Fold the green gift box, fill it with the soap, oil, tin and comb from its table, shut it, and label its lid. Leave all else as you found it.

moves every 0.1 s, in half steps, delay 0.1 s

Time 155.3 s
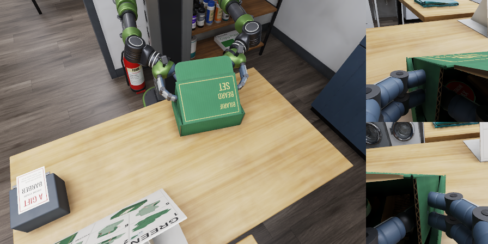C555 R496642379542537417411500455000t500492643i512507645m488506644e437602499 L549641391497537407400500503000t500507643i512492645m488493646e543604523

hold
L494506506t500481489i500518492m500516491
L491506508t500493497i500506498m500506498
Lt500501500i500499500m500499500
L491504511t500502500i500498500m500498500
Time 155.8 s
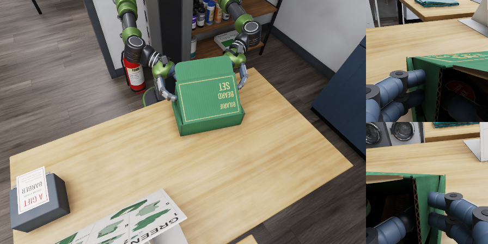C555 R496642379542538417411500455000t500492643i512507645m488506644e437602499 L548641391497538407400500503000t500508643i512491645m488492646e543604523

R506500503 L497494531503504500500t500503500i500498500m500497500
L503480554503508500500t500504500i500499499m500497499
L507464572503512500500t500514501i500489499m500486499
L504450581506514500500t500523502i500479501m500478500
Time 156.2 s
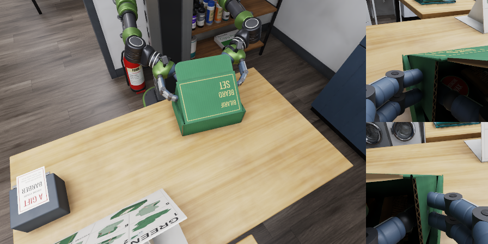C555 R496642379542538417411500454000t500492643i512507644m488506644e437603499 L548639397494539408400500506007t500511643i512487645m488488646e542604526

L494426579514518497500t500530501i500476501m500475500
L481402575524520496500t500521501i500483501
L473384569534524494500t500510500m500491500
L467380561541524496500t500501500
